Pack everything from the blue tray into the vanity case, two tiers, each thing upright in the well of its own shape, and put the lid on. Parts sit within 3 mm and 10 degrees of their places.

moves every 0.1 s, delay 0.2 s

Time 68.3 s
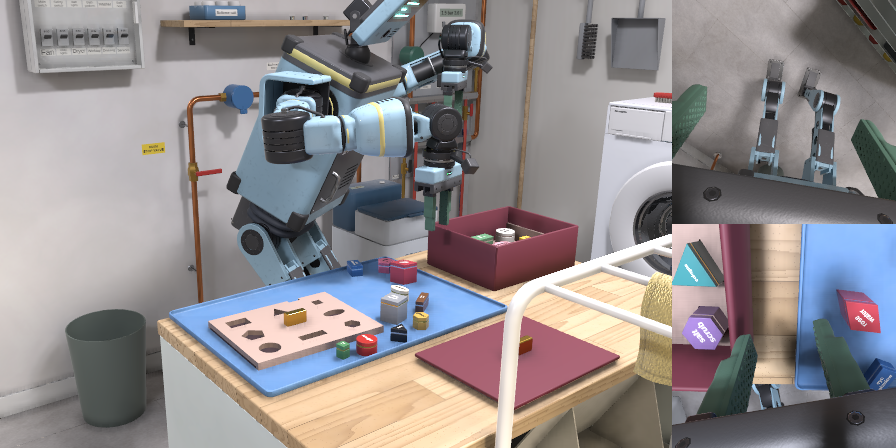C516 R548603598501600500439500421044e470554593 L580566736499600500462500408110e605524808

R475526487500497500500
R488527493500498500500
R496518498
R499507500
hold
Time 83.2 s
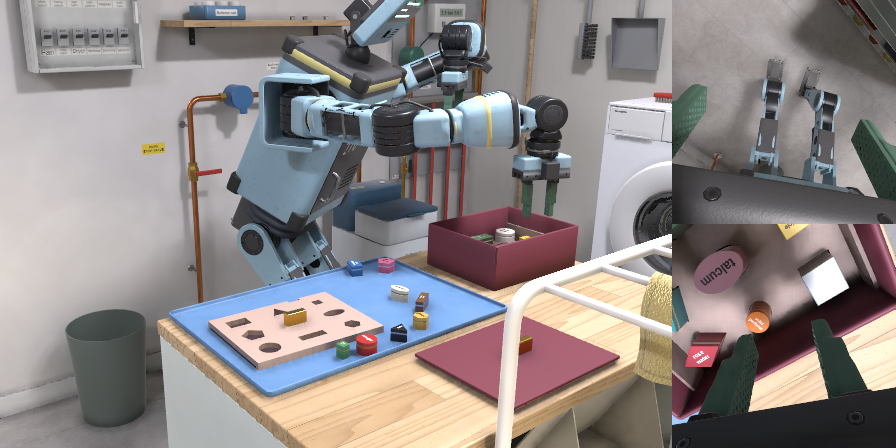C516 R605598608501600498599499513042e528553607 L580566736499600500462500408110e605524808

R463505478501537501496
R463504478500537501500
R463505477500537500500
R463504477500537500500
R464504477500537500500
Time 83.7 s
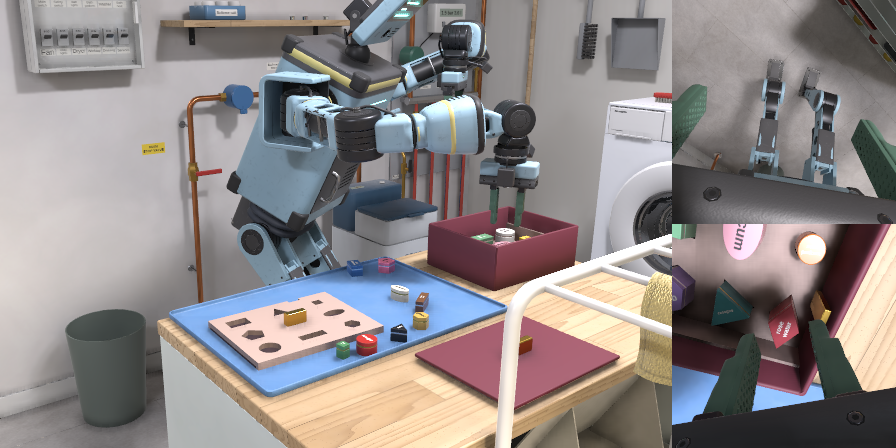C516 R585600596500600499585499447038e508554597 L580566736499600500462500408110e605524808

R464504477500537500500
R463504477501537500496
R463504477501537500500
R464504477500537500500
R464504478500537500500
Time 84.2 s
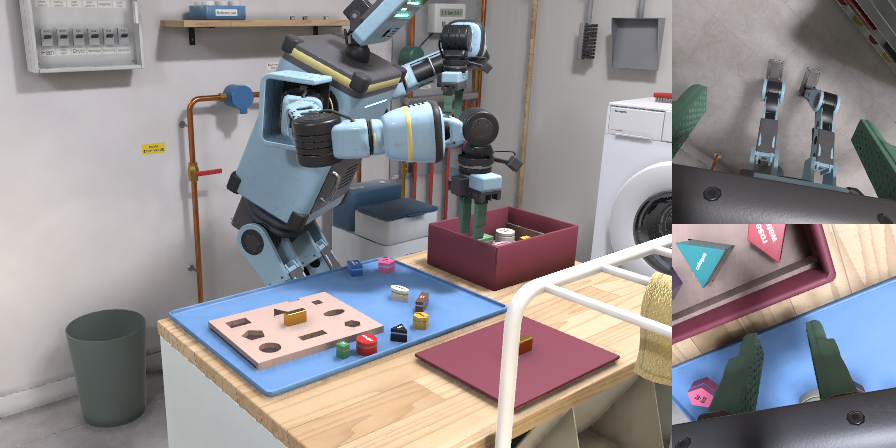C516 R565603584501600500530500405034e488556593 L580566736499600500462500408110e605524808

R463505477500537501494
R463504477500537501500
R464504477500536500500
R463504477500536500500
R463504477500537500500
